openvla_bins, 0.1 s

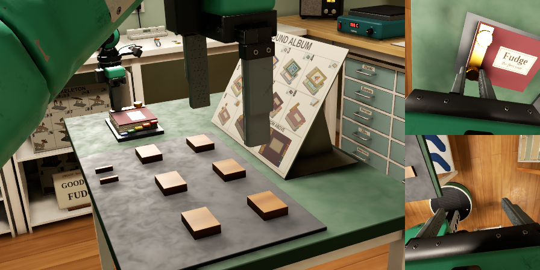R 21 -22 441, 6 93 36, 40 31 -86, 110. L -256 -88 1411, 6 93 37, 46 30 -84, 24. Camera 474, -6 -93 -36

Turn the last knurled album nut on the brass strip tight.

128 128 128 128 128 128 255 128 128 128 127 120 125 80
